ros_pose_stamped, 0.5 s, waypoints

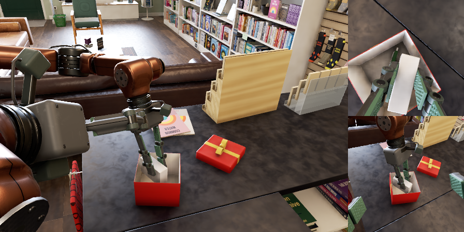R 492 -288 374, 48 69 -54, 87 -34 35, 138. L 621 -122 123, 15 -31 -94, -90 -45 0, 29. Camera 491 -662 632, 27 81 -52, 95 -30 3
right_pose: {position: {x: 0.4919, y: -0.2882, z: 0.3743}, orientation: {x: -0.675, y: -0.560, z: -0.463, w: 0.127}}
right_gripper: {position: 0.1380}
left_pose: {position: {x: 0.6210, y: -0.1222, z: 0.1234}, orientation: {x: 0.837, y: -0.518, z: 0.147, w: 0.093}}
left_gripper: {position: 0.0295}

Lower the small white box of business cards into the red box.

right_pose: {position: {x: 0.4917, y: -0.2883, z: 0.3746}, orientation: {x: -0.675, y: -0.560, z: -0.463, w: 0.126}}
left_pose: {position: {x: 0.6204, y: -0.1226, z: 0.0615}, orientation: {x: 0.837, y: -0.519, z: 0.146, w: 0.089}}
left_gripper: {position: 0.0258}
